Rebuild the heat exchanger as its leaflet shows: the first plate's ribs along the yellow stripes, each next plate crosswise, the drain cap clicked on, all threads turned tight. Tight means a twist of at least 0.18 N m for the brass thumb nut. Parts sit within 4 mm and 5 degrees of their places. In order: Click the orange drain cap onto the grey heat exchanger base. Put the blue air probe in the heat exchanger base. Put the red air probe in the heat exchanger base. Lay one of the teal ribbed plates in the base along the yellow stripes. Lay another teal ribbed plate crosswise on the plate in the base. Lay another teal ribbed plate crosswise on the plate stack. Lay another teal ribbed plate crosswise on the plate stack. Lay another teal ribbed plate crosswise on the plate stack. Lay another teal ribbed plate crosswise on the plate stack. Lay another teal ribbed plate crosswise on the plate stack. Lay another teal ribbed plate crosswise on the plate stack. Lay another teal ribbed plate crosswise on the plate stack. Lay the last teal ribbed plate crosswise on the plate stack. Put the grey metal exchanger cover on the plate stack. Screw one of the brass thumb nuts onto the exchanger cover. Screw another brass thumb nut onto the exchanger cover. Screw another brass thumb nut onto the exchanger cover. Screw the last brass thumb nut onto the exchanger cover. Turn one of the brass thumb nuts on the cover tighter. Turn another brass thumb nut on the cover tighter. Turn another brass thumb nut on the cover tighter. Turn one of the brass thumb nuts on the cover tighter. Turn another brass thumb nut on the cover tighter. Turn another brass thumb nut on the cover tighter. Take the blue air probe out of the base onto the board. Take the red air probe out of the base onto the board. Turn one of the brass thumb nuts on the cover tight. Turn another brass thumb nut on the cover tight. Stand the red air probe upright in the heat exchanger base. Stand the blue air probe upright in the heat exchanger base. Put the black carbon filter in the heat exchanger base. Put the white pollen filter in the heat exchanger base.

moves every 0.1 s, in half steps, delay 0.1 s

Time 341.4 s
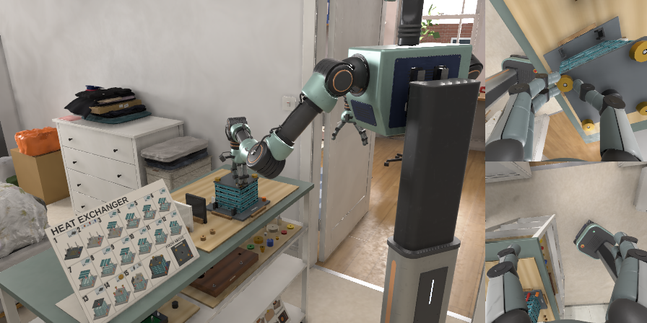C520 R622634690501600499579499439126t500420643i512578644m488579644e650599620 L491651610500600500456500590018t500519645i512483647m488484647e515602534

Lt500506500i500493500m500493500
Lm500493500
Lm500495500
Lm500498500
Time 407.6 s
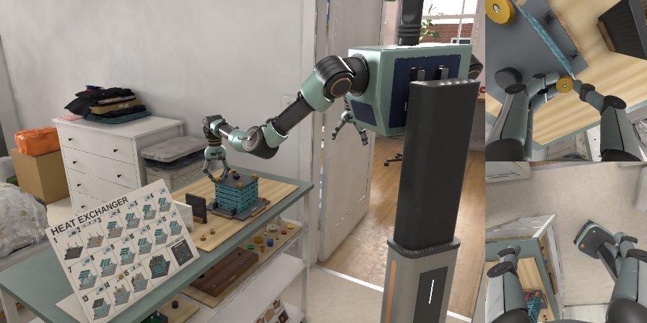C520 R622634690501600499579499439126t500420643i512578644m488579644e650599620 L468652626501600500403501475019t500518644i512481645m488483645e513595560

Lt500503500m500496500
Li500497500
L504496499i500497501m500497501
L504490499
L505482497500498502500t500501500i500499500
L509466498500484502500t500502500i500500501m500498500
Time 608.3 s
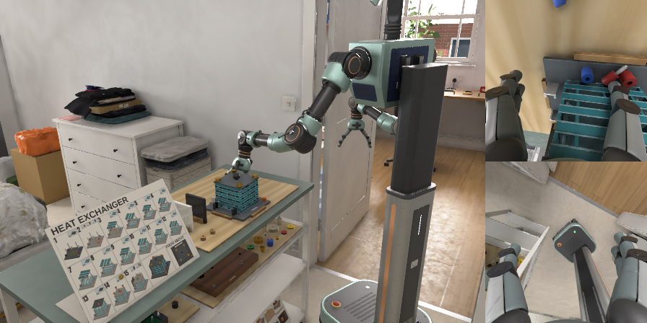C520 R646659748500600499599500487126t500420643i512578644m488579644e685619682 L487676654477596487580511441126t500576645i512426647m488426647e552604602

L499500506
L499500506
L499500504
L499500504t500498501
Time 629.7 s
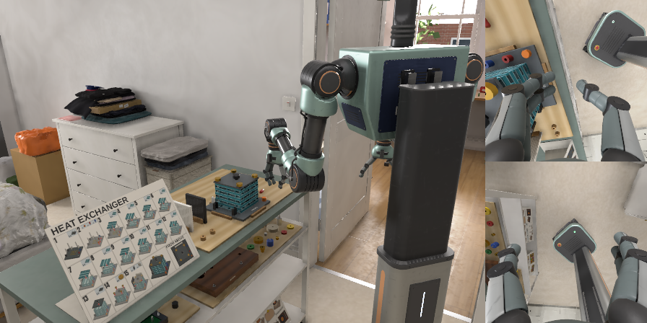C520 R642659632500600499591500458126t500420643i512578644m488579644e660619557 L529654611500600500562500422032t500525646i512476647m488476647e548618537

hold
hold
hold
L492476508508488502500
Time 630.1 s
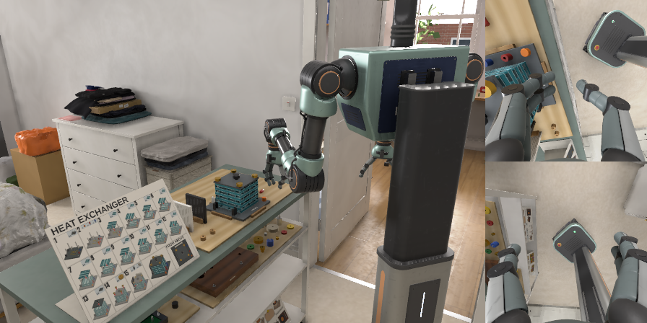C520 R642659632500600499591500458126t500420643i512578644m488579644e660619557 L529654610500600500562500422032t500525646i512476647m488476647e548618537

L479454520514472503500
L458454542511452498500
L439466562504434493500
L430474575497426495500
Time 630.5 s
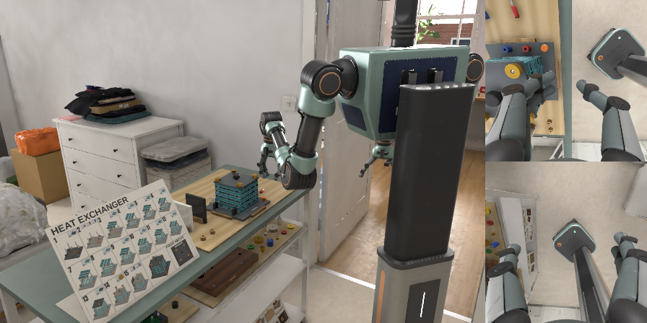C520 R642659632500600499591500458126t500420643i512578644m488579644e660619557 L522646618500600507581504442032t500525646i512476647m488476647e542617540

L437482570494432499500
L453498553492448500500
L470512532492466500500
L489512512496484499500
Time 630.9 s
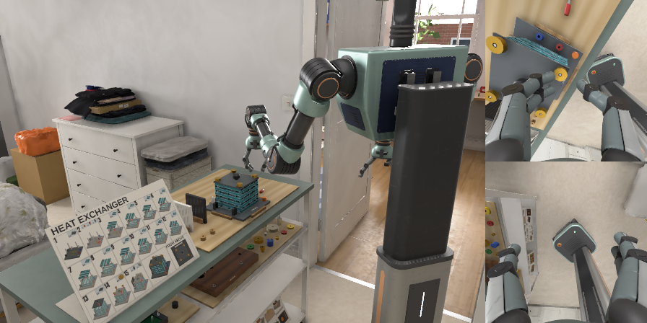C520 R642659632500600499591500458126t500420643i512578644m488579644e660619557 L509644631500600500598500482032t500525646i512476647m488476647e531610557

L498502500
R501498496
hold
hold
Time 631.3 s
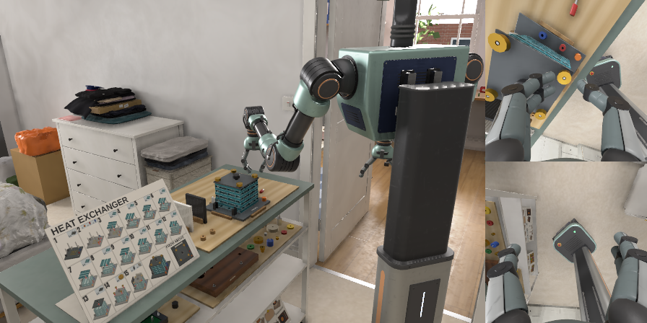C520 R642659632500600499591500458126t500420643i512578644m488579644e660619557 L508645632500600500599500487032t500525646i512476647m488476647e530608559

hold
hold
L500496498
L499494496
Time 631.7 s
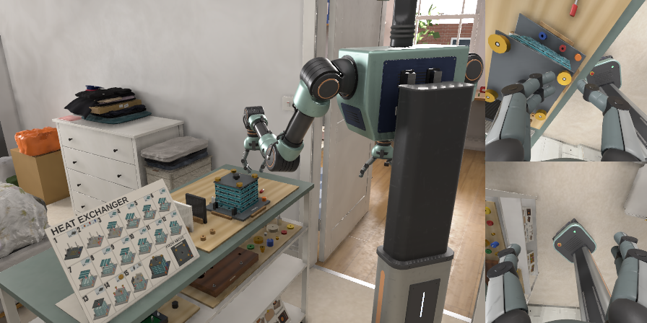C520 R642659632500600499591500458126t500420643i512578644m488579644e660619557 L508646632500600500599500487032t500525646i512476647m488476647e531609559

hold
L500502498
L502520498
L502536498
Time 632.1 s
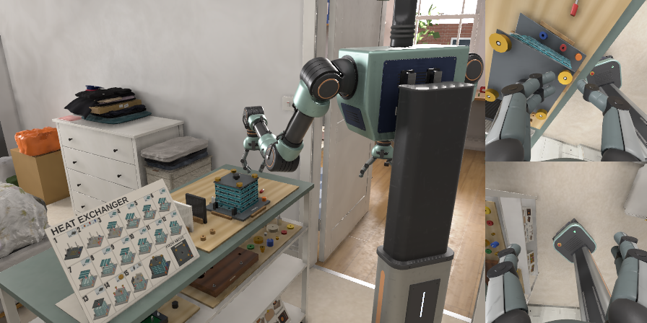C520 R642659632500600499591500458126t500420643i512578644m488579644e660619557 L508646632500600500599500487032t500525646i512476647m488476647e530608559

L502536498
L500524498
L501512496
hold
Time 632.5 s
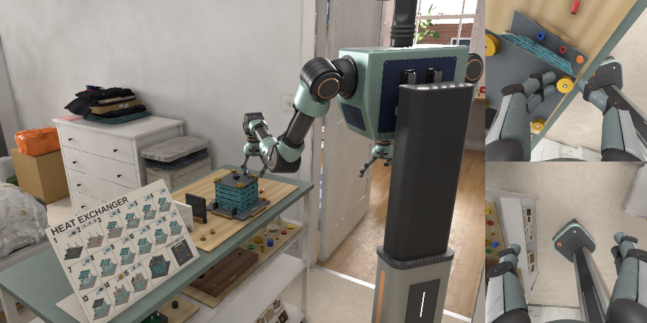C520 R642659632500600499591500458126t500420643i512578644m488579644e660619557 L508652632500600500599500487031t500525646i512476646m488477646e531609558

hold
hold
Lt500491499i500508500m500508500
Lt500488499i500511500m500511500
Lt500498499i500502500m500501500
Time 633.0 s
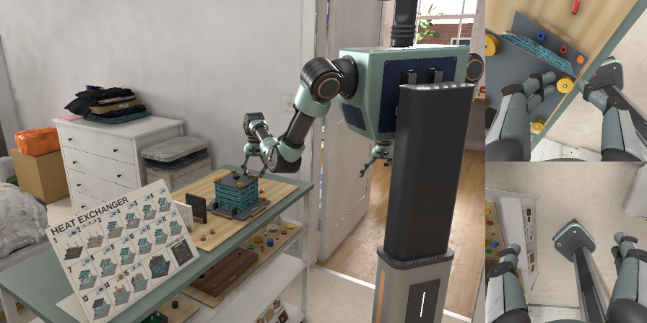C520 R642659632500600499591500458126t500420643i512578644m488579644e660619557 L508652632499600500599501487029t500523646i512477646m488477646e532609558

Lt500493497i500505498m500505498
Lt500485493i500510496m500509496
Lt500479490i500515494m500515494
L501504496500504500500t500481491m500514495
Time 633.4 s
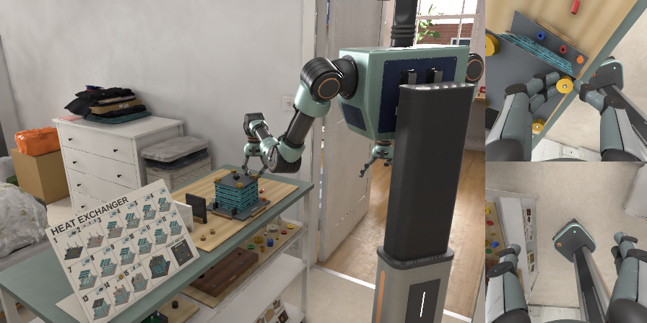C520 R642659632500600499591500458126t500420643i512578644m488579644e660619557 L508652632499600500599501487017t500517644i512483645m488483645e532609558

L501502496500510500500t500481491i500514495m500514495
L501502496500516498500
L500502498500518498500m500513496
L500502498498518500500
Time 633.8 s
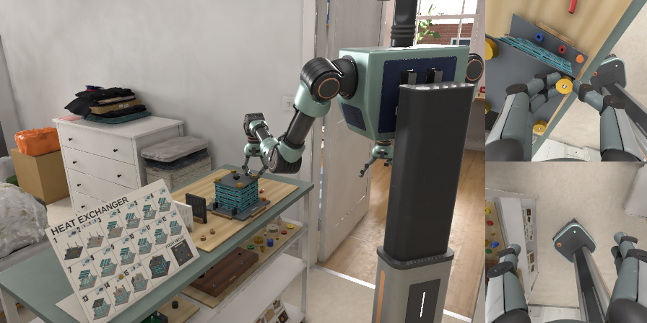C520 R642659632500600499591500458126t500420643i512578644m488579644e660619557 L508652632499600500598501480014t500516644i512484644m488485644e532610557

L500502498498518500500
L500502498500518500500
L500502498500518500500
L500502498500516498500
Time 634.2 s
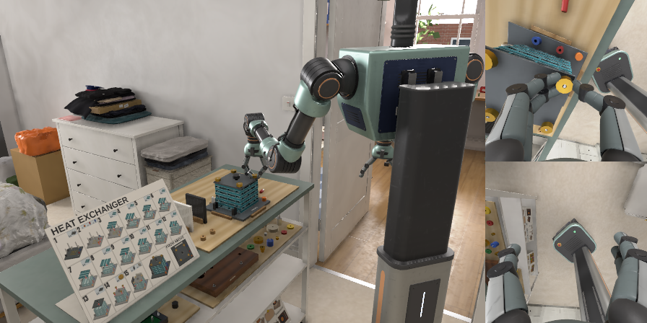C520 R642659632500600499591500458126t500420643i512578644m488579644e660619557 L508652632499600500595501468014t500516644i512484644m488485644e532609558

L500502498500512498500
L500502498500508500500
L502502498500506500500
L502502498500506500500
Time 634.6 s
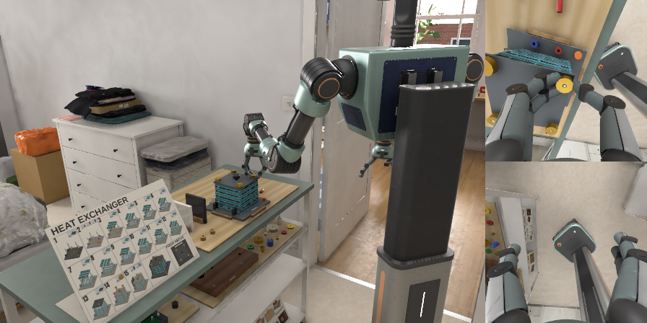C520 R642659632500600499591500458126t500420643i512578644m488579644e660619557 L508652632499600500592501460014t500516644i512484645m488486644e531610557

L500502498500508500500
L500502498498508498500
L502502500498508498500
L502502500500508500500
